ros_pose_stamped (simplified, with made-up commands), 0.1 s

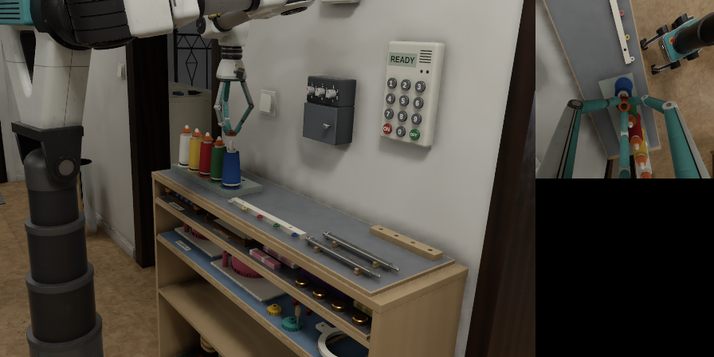R 548 8 204, 0 0 -100, -53 85 0, 17, tips 0 -15 199, 11 6 199, -16 8 199. Base. Camera -459 -1007 477, 73 63 -28, 66 -75 3
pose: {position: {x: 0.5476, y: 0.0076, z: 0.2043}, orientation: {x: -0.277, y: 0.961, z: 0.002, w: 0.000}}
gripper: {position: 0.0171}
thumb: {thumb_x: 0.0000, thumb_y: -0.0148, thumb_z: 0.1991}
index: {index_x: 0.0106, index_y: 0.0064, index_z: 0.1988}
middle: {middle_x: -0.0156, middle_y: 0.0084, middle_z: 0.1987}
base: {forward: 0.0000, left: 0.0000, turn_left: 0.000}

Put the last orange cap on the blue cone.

pose: {position: {x: 0.5474, y: 0.0076, z: 0.2028}, orientation: {x: -0.277, y: 0.961, z: 0.003, w: 0.001}}
gripper: {position: 0.0021}
thumb: {thumb_x: 0.0000, thumb_y: -0.0083, thumb_z: 0.1972}
index: {index_x: 0.0016, index_y: 0.0010, index_z: 0.1954}
middle: {middle_x: -0.0064, middle_y: 0.0035, middle_z: 0.1958}
base: {forward: 0.0001, left: 0.0001, turn_left: 0.000}
